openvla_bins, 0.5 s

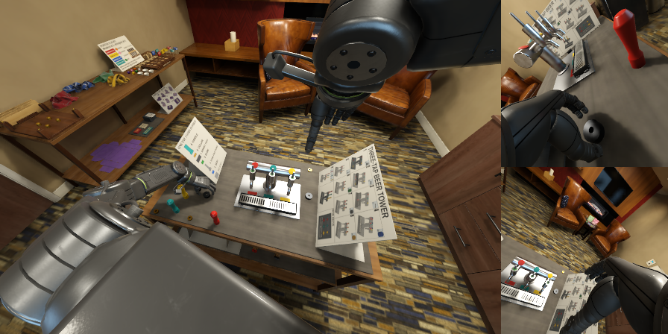R 128 -68 322, 0 64 77, 49 -67 56, 81, tips 13 -10 103, 18 89 104, 3 90 105, -11 90 102, -24 88 86. L -225 132 850, 0 64 77, -99 10 -8, 53, tips 13 -7 104, 20 -72 105, 5 -72 105, -8 -34 55, -18 -33 50. Base. Camera 773, 0 -64 -77

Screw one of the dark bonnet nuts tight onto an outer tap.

128 128 128 128 128 128 255 128 128 128 128 128 128 128 128 128 128 128 128 128 128 128 128 132 133 128 128 128 162 128 126 128 128 129 128 128 129 128 128 128 128 128 128 128 128 128 128
